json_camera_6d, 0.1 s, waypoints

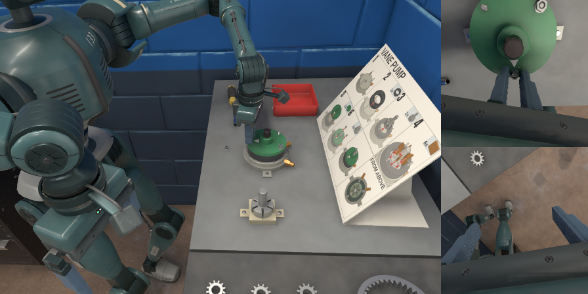R -158 147 441, 6 75 66, -37 63 -69, 110. L 85 -29 876, 5 76 65, -31 63 -71, 17. Base. Camera 636, -6 -75 -66
{"right": {"position": [-0.158, 0.147, 0.441], "rotation": [0.928, 0.202, -0.311, -0.367, 0.627, -0.687], "gripper": 0.110}, "left": {"position": [0.085, -0.029, 0.876], "rotation": [0.948, 0.166, -0.270, -0.313, 0.633, -0.709], "gripper": 0.017}, "base": [0.000, 0.000, 0.000]}

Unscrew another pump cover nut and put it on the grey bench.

{"right": {"position": [-0.158, 0.147, 0.440], "rotation": [0.928, 0.202, -0.311, -0.367, 0.627, -0.687], "gripper": 0.110}, "left": {"position": [0.085, -0.029, 0.876], "rotation": [0.820, 0.334, -0.465, -0.569, 0.560, -0.602], "gripper": 0.000}, "base": [0.000, 0.001, 0.000]}
